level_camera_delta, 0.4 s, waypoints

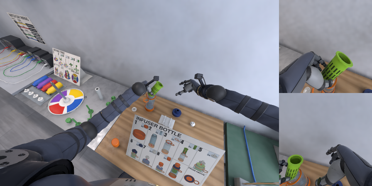R 252 479 455, -60 74 30, 44 0 90, 58, tips 15 -3 125, 15 97 125, 6 44 74, -10 40 66, -21 39 59. L 80 539 491, 52 84 14, 27 -1 -96, 26, tips 15 -16 125, 15 -72 125, 6 -43 73, -10 -40 65, -22 -39 59. Base. Camera 752, 0 75 66, 100 0 0

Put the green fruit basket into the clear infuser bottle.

R494494506497499503491t500507501i500491501m500500500r500500499l500500500 L500501500500500500484t500495499i501504499m500500496r500500497l501499498 B500500500
